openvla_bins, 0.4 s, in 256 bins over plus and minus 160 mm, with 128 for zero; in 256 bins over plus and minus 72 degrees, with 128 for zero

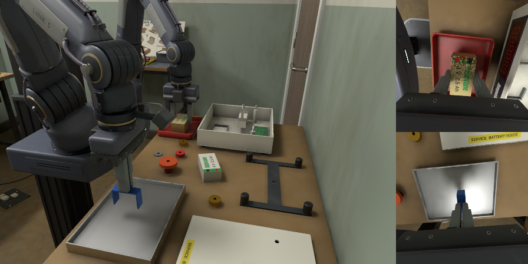R -137 97 520, -1 90 43, -23 41 -88, 3. L -55 -43 944, -1 90 43, 97 11 -21, 44. Base. Camera 1254, 1 -90 -43

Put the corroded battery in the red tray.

128 128 128 128 128 128 0 128 134 131 128 128 128 80 128 128 128
